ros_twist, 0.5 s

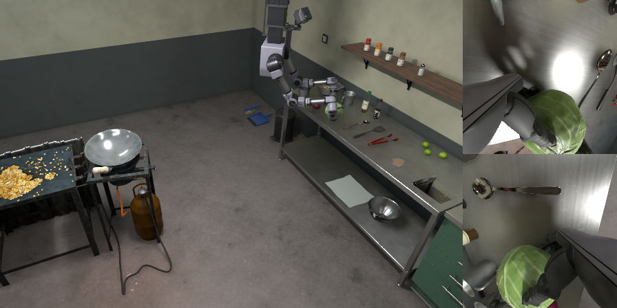R 567 -31 182, 3 99 -14, 20 -14 -97, 88, tips 14 -5 124, 25 97 125, 5 100 125, -15 96 121, -37 91 108. L 567 82 180, 3 -99 -15, -20 -15 97, 88, tips 15 0 125, 25 -101 125, 5 -106 124, -15 -99 121, -38 -93 108. Base. Camera 354 -2708 1595, -20 78 -59, 97 26 1

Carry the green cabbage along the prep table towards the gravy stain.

right_twist: {linear: {x: -0.001, y: -0.013, z: 0.127}, angular: {x: 0.00, y: 0.00, z: 0.00}}
right_gripper: {position: 0.073}
right_thumb: {thumb_x: 0.001, thumb_y: 0.000, thumb_z: 0.001}
right_index: {index_x: 0.000, index_y: 0.000, index_z: 0.000}
right_middle: {middle_x: 0.000, middle_y: -0.002, middle_z: 0.000}
right_ring: {ring_x: 0.000, ring_y: 0.003, ring_z: 0.000}
right_little: {little_x: 0.000, little_y: 0.000, little_z: 0.000}
left_twist: {linear: {x: -0.001, y: -0.016, z: 0.127}, angular: {x: 0.00, y: 0.00, z: 0.00}}
left_gripper: {position: 0.074}
left_thumb: {thumb_x: 0.000, thumb_y: 0.000, thumb_z: 0.000}
left_index: {index_x: 0.000, index_y: 0.000, index_z: 0.000}
left_middle: {middle_x: 0.000, middle_y: 0.000, middle_z: 0.000}
left_ring: {ring_x: 0.000, ring_y: -0.002, ring_z: 0.000}
left_little: {little_x: 0.000, little_y: 0.000, little_z: 0.000}
cmd_vel: {linear: {x: 0.000, y: 0.000}, angular: {z: 0.000}}
